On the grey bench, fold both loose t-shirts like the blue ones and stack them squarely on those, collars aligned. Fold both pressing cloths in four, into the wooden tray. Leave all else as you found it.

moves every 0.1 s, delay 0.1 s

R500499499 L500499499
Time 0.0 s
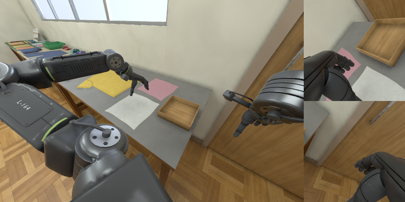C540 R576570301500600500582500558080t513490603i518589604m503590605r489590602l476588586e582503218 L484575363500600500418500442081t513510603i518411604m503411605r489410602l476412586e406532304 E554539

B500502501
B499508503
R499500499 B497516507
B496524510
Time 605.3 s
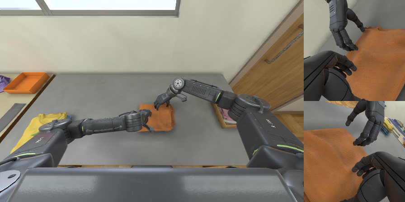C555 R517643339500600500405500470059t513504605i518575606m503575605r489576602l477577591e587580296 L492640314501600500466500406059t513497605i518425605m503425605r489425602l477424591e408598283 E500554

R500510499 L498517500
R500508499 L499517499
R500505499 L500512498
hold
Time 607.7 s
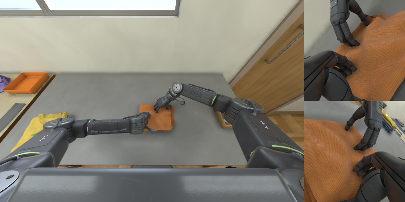C554 R517651339499600500405499470060t513503605i517576606m503575605r489576602l477577591e585584296 L492651316500600500472500404060t513497604i517425605m503425605r489425602l477424591e410598284 E500554

Ri501500500m500501501 Lt500499500
hold
R500502500500501499500 L499501501500501500500m500499500
R501502499500503499500 L498501502500503500500
R501502499500505499500t500499499 L497501504500505500500
R502502499500507500500 L496501505500507500500t500499500i500498500
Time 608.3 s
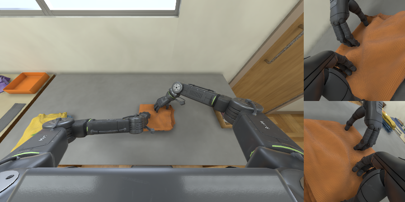C554 R517651339500600500404500472060t512503605i518576605m504576605r489576602l477577591e585584296 L492651317500600500470500405060t513497604i517425605m503425605r489425602l477424591e410598284 E500554

R502502499500508500500i500499500 L496501507500508500500
R503501499500509500500 L495500508500509500500
R503501499500510499500i499499500 L494501509500510500500i501499500m500498500
R503501499500511499500m499499500 L494501510500511500500
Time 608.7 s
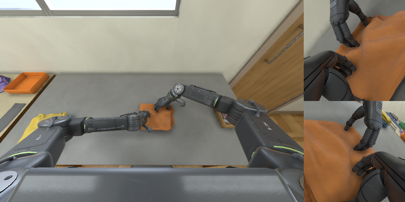C554 R518651339499600500402499480061t512503604i518576605m504577605r489576602l477577591e587584294 L490651319500600500461500408060t513497604i517424605m503425605r489425602l477424591e407596285 E500554

R503502499500512499500t501500501 L494501511500512500500t499499500
R503502498500513499500 L494500512500512500500
R503502498500513499500 L494501512500513500500e493484507
R503502498500514500500 L494501513500513500500i499499500
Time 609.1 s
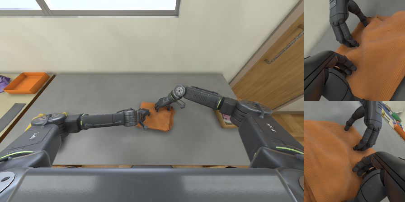C554 R519651338500600500400500495061t513503605i517576605m503576605r489576602l477577591e591584292 L489651323500600500448500415060t513497604i518424605m503424605r489425602l477424591e404591286 E500554

R503502497500514500500 L494501513500514500500
R502502497500515500500e510495496 L495500514500515500500
R502502496500515499500 L495500514500515500500t498500500
R502501496500516499500m499498500 L495501515500516500500m500500499
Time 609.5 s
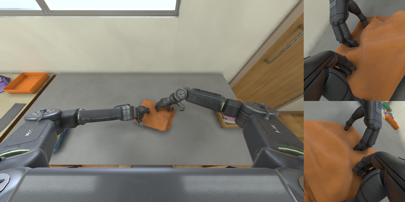C554 R519651338499600500400499510061t513503605i517576605m503576605r489576602l477577591e593583291 L487651327500600500436500423060t513496604i518424605m503424605r489425602l477424591e403587288 E500554

R502501496500516499500m500498501 L496501515500516500500
R502501496500517500500 L496501516500516500500i500500501
R501502496500517500500t500501500 L497501516500516500500m500500501
R501502496500517500500i501499501 L497501516500516500500i500501500
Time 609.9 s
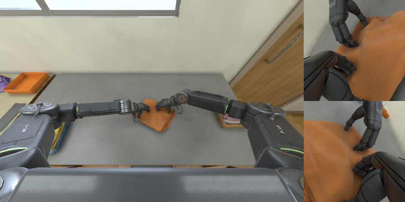C554 R520650337500600500404500528060t513503605i517576605m503576606r489576602l477577591e597582289 L486651332500600500423500436060t512497604i518424606m503424604r489425602l477424591e402581291 E500554

R500502496500517500500 L498501516500517500500i500500499
R500502495500517499500 L498501517500517500500
R500502495500517499500i500499500m499498500 L499501517500517501500
R500502495500518499500t500501500i500502500m500499500r500498500l500499500 L499500517500517501500t499500501
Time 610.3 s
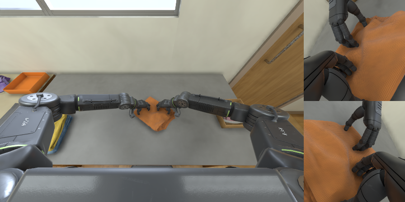C554 R519650336500600500412499547059t512503605i518575606m503576606r489576602l477577591e599583286 L486651337500600500411500454059t512497604i518425605m504425605r489425602l477424591e406573298 E500554

R499502495500517500500t500506500i500500499m500498499r500496500l500497501 L500500517500517501500m500499500
R499502495500517500500t501510500i500497500m500497500 L501500517500516500500i499499500e515496510
R498502495499517500500m500497500r500497500l499499500 L502501516500516500500m500498500e514505506
R497501495499517499500t500505500m500496500r500496500l499498499 L503501515500516500500t500499500i500503500m500501500r500504500l500503500e514510504
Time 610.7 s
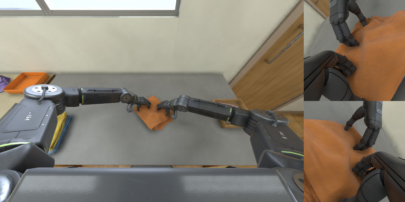C555 R519651334499600501421499561053t513509605i518575605m504575605r489572602l477573592e599586284 L486651342500600500405499469060t512497605i518425605m504425605r489425602l477424591e409570301 E500554

R497501495500517499500i500497500m500496500r500496500l500497499 L503501513500516500500t500492500i500507500m500503500r500506500l500505500e515515503
R497502495500516499500t500499500r500496500l500497499 L503500513501516500500t501485499i500510500m500505500l500504500e515514503
R497502495500516500500r500497500 L503501512501516499500t500485499i500509500m500505500r500504500l500502499e516513503
R497502495500515500500m500497500l500499500 L504501511500515499500t500491499i500507500m500505500r500505500l500502499
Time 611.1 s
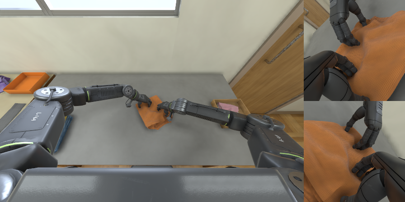C555 R518650333500600500436499576049t512511605i518573606m504573605r489568602l477569592e598591281 L487651347500600500401500489043t514486605i518432605m504429605r489430602l478432593e415574302 E500554

R496502495500515500500 L504501511500515499500t499495499i500507500m500507500r500509500l499506498
R496502496499514499500t500499500 L505500510500514500500t499498500m500507500r500510500l499507498
R496502496499513499500r500499500 L504501510501513500500t499500500i500505500r500508500l499506498
R496502496499513499500l500499500 L504501509501513500500t499500500m500504500r500506500l500504499
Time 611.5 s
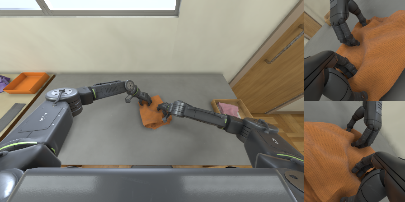C555 R516651332500600500449500586050t512510605i518572606m504572605r489567602l477568592e596595279 L488651351500600500400500505033t514483604i518438605m504437605r489440602l477440592e421577304 E500554

R496502496500512500500 L504501509501512500500i500503500m500503500r500504500l500503500
R496502496500512500500 L504500508500511500500r500504500l500503500
R496502497500511500500 L503501507500510501500
R496501497499510499500 L504500506500510500500i500502500m500501500l500502500
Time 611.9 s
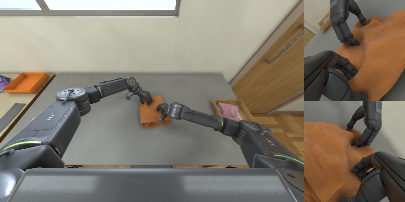C555 R515651331499600501460499592050t512510605i518572606m504572605r489566602l477568592e593598278 L490651354500600500402500518032t514484604i518439605m504440605r489444603l477443592e428579305 E500554

R496501497499508499500 L503500505500509500500t498500500r500502499
R497502497499507499500 L503501504500508500500
R498502498500506500500 L502501502i499502500m500501500
L502500501501503500500l500501500
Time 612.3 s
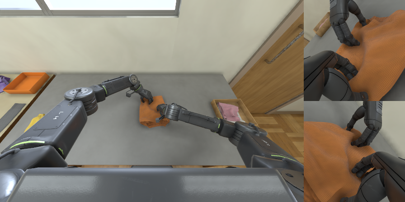C555 R514651331500600500469500595050t512510605i518572606m504572605r489566602l477568592e591600278 L491651355500600500404500527031t514484604i518440606m504440605r489445602l477445592e434579306 E500554

L500500500r500501500
Lm500501500r500502500
Lt499499500i500502499
hold
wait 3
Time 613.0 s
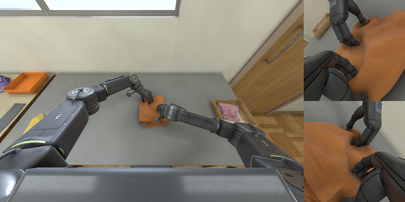C555 R514651331500600501470499595050t512510605i518572606m504572605r489566602l477568592e591601278 L491651356500600500404500528030t514484605i517441605m504441605r489447602l477445592e434579306 E500554

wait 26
Rt501499500i500501500m500499500r500501500l500501500 Lt499500500i500500501m500499500r500499500l500499500
Rt501497500i500502500m500501500r500505500l500504500 Lt498505500i500493501m499493501r500491501l499490501
Rt501493500i500504500m500504500r500509500l500509499 Lt498512500i500485500m499485500r500480501l499482500
Rt500493500i500505500m500505500r500510500l500510499 Lt499514500i500483500m500484500l498479498
Rt500493500 Lt499513500i500485499m500488500l501486498
Rt500495500i500504500m500504501 Lt499510499i500490499r500492499
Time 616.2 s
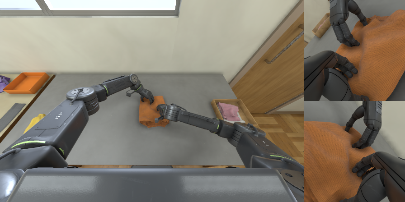C555 R514651331500600501470499595057t513504605i518575606m504575605r489574602l477576591e591601277 L491651356500600500404500528051t513493605i517429606m503429605r489430603l475429592e434579306 E500554

Rm500504501 Lt499507499i500493499l502498499
Li501495499
Ri500503499
Rt500502500i500501500m499500500r500497500l500497501 Li501499500m500498500l500500501
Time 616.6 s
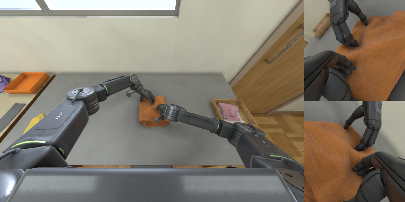C555 R514651331500600501470499595064t512500605i518577606m504577605r489577602l477579590e591601277 L491651356500600500404500528067t512501604i517420605m503424606r489423603l477422590e434579306 E500554

Rt500508500i500497500m500498500r500495500l500495501 Lt500501500l500501501
Rt501514501i500494501m500496500 Lt501500500i500501500m500498499l499500500
Rt500511500m500496500r500496500l500497501 Li500501500l500499500
Rt500505500i500496500m500496500r500496500l500497500 Lt500495501i500502501m500501500r500504500l500502501
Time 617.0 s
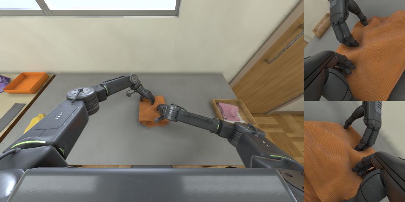C555 R514651331500600501470499595057t513506605i518576606m503576605r489573602l477574591e591601277 L491651356500600500404500528068t512502604i518420605m503423605r489422602l477423591e434579306 E500554

Rt500500499r500496500l500496500 L500500499t500490501i500505501m500503500r500506500l500503501
Ri500496499m500496500r500495500l500495500 Lt500490501
Lt500492500i500505500
Rm500496500r500496500l500497500 Lm500502500l500502500
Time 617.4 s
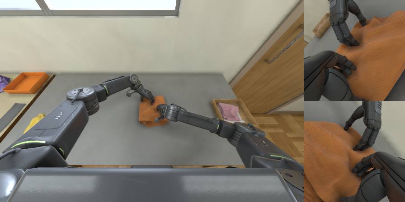C555 R514651331500600501470499595050t513510605i518573605m503573605r489569602l477570592e591601277 L491651356500600500404500528059t513495605i518423606m503425605r489427602l477425592e434579306 E500554

Ri500497500l500497500 Lt500498500r500502500l500502500
Rr500498500 Li500503500m500503500r500503500l500503500
Rm500497500r500498500 Lr500504500l500503500
Lt500500499i500502500
Rl500499500
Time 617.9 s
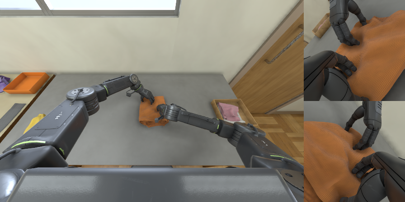C555 R514651331500600501470499595048t513510604i517571605m503570605r490564602l477566592e591601277 L491651356500600500404500528053t513492604i518426605m503428605r489432602l477431592e434579306 E500554

hold
R500501498 L500498499t500499500i500502500m500501500r500502500l500501500
R500498498 L500493499
R500496498 L499487499r500501500
R500493498e501495505 L499481499t500502500i500499500m500499500r500497500l500497500
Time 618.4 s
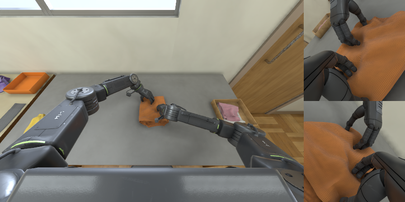C555 R514650330500600501470499595048t513510604i517570605m503569605r490564602l477565592e591600277 L491650356500600500404500528052t513492604i518427605m503429605r489433603l477432592e434579306 E500554

R500490498r500499500 L499479499t500505500i500497500m500496500r500491500l500492499
R500488499m500499500 L500481498500498500500t500507500i500495500m500494500r500489500l500491498
R500487499 L500486498500495500500l500495499
R499488499t500497500i500502500m500502500r500505500l500504500 L499489497500491499500e487492500
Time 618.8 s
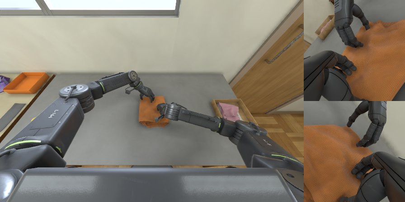C555 R514647330500600500470500595046t513510604i517569605m503568605r490563602l477565592e591599278 L491644355500600500404500527061t512497604i518424605m503424605r489424603l477423591e430576307 E500554

R500489499t500493500i500506500m500507500r500511500l500511500 L498491496500489499500l500499500
R500489498501499500500t500492500i500508500m500510500r500513500l500512499 L497493493500487499500l500499499
R502490497502499500500r500510500 L496494491500485499500
R505490494503498501500l500504499 L495494489500484498500
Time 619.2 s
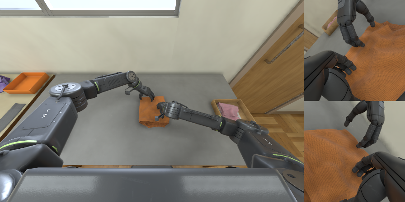C555 R514644330500600501470499595060t513503604i518576605m503575605r490574603l477577591e592598279 L490642354500600501401500515064t513499604i518422605m503423605r489422603l477423591e425573306 E500554

R508491491503498501500l500502499 L493494487500484498500
R510492488503498501500 L493494485500483498500
R511494486504498501500 L493495483500483499500
R510497486 L493496482500482499500e477485493
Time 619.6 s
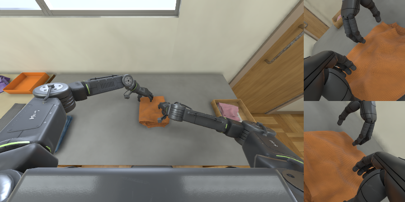C555 R517641327499600504468496595063t513501604i518577605m503578605r489577603l477579590e596597277 L488640351502600501400502495064t513499604i518422605m503423605r489422603l477424591e416571303 E500554

R509498486504499501500 L493496481500482498500e478481493
R507500487503499501500l500499500 L493497480500482498500e481481494
R506501487503499502500 L493497479499482498500
R505502488503499502500l500501500 L494498478499481498500
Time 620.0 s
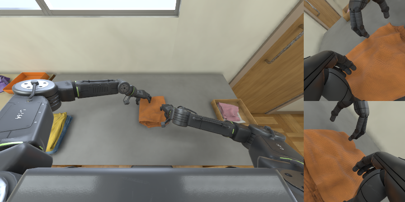C555 R519640323497600508466491594063t513501604i518577605m503578605r489577603l477578590e600596273 L486639345503600502403503475064t513499604i518422605m503423605r489422603l477424591e408565301 E500554

R505502488l500501500 L496498478499481498500
R504503489502499501500 L499498479500482498500
R504503490502499500500 L500499480500482498500
R503503491502499500500 L500500482501482498500
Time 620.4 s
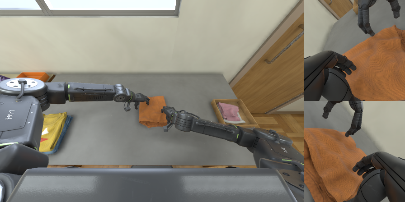C555 R521641320496599511465488593063t513501604i518577605m503578605r489577603l477579590e603596268 L484638337504600503412505453064t513499604i518422605m503423605r489422603l477424591e401563298 E500554

R502503492502500500500 L500500483502481498500
L499501483502481498500
L500501483502482498500
L500502483502482499500
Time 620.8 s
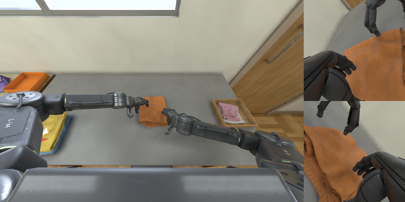C555 R522642318496599513465486593063t513501604i518577605m503578605r489577603l477579590e604596267 L484639332506600505424508436064t513499604i518422605m503423605r489422603l477424591e397572291 E500554

L500502484502483499500
L500502484502484499500
L500503484502484498500
L500503484502485498500
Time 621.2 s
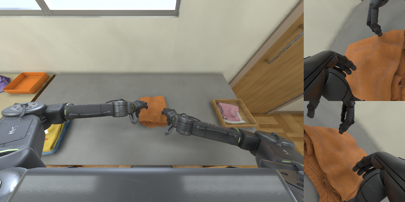C555 R522642318496599513465486593063t513501604i518577605m503578605r489577603l477579590e604596267 L484640327506600508438510422064t513499604i518422605m503423605r489422603l477424591e396579287 E500554

L500503485502486499500
L500503486502487499500e504513495
L501504487501488499500e505512496
L501504488501489499500
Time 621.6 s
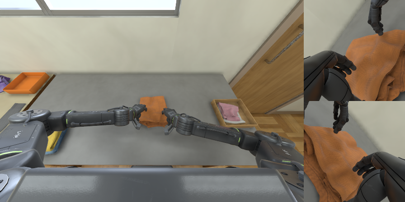C555 R522642318496599513465486593063t513501604i518577605m503578605r489577603l477579590e604596267 L484640323506599511449512415064t513499604i518422605m503423605r489422603l477424591e397583285 E500554

L501504488501490499500
L500503490501491500500
L500502491501493500500
hold
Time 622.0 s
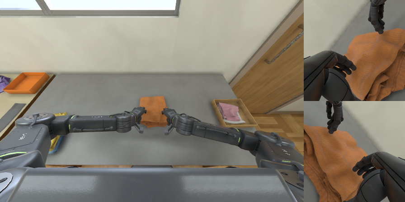C555 R522642318496599513465486593063t513501604i518577605m503578605r489577603l477579590e604596267 L484642320505599512460514409064t513499604i518422605m503423605r489422603l477424591e398588283 E500554

hold
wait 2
R500502499 L500502499
R500504498 L500504499
R500506498 L500507499
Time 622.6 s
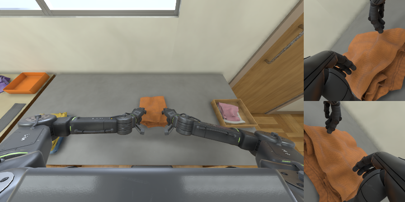C555 R522643318496599513465486593063t513501604i518577605m503578605r489577603l477579590e604597267 L484643319505599513462514409064t513499604i518422605m503423605r489422603l477424591e399589282 E500554

R500508498 L500508499
R500509498 L500510499
R500511498 L500511499
R500511498 L500511499
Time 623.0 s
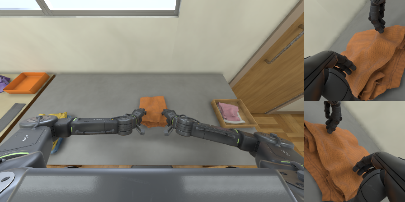C555 R522645318496599513465486593063t513501604i518577605m503578605r489577603l477579590e603598266 L485646319505599513462514409064t513499604i518422605m503423605r489422603l477424591e399590282 E500554

R500512498 L500511499
R499511498 L500511499
R500510498 L500511499
R500509498 L501509499
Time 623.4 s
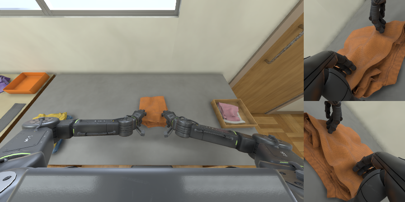C555 R522649317496599513465486593063t513501604i518577605m503578605r489577603l477579590e603599265 L485649319505599513462514409064t513499604i518422605m503423605r489422603l477424591e400592281 E500554

R500507498 L500507499
L500504499
hold
Lm500500501
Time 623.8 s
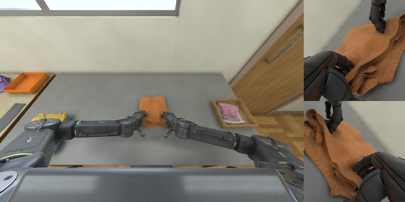C555 R522652317496599513465486593064t513501604i518578605m503578605r489577603l477579590e602599264 L485651319505599513462514409064t513499604i518422605m503422605r489422603l477424591e400593281 E500554

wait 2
Rm500499501 Li500501500
Rt500502500i500497500m500497500r500499500l500499501 L500500500t500496501r500504500l499501500
R499500501501500501500m500497500e500498503 L501500501t500491501i500503501m500502500r500505500l499502500
Ri500498500m500499500r500496500l500496501 L501500502501499499500t500496500i500504500m500504500r500503500l499500500
R499500502t500508500i500496500m500498500r500493500l500494501 L501500502t500495500i500503500m500501500r500503500l500499499
